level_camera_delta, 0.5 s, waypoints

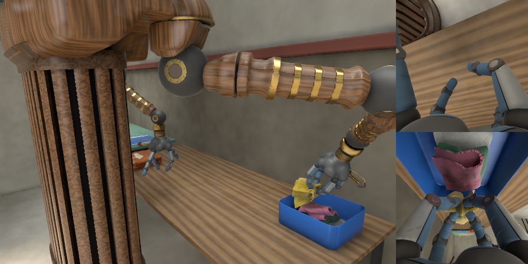R 478 482 1018, -29 86 42, -93 -36 9, 22, tips 0 -20 178, 17 -1 176, 1 21 178, -20 1 178. L -216 500 1373, 0 100 0, -86 0 51, 40, tips 0 29 179, 146 0 157, 0 -30 179, -146 0 157. Base. Camera 649, -1 22 98, 100 4 0

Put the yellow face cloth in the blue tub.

R517539477487501491485t500508496i491501496m499487493r512500494 L500499500500500500501t500500500i499500501m500500500r500500500 B500500500
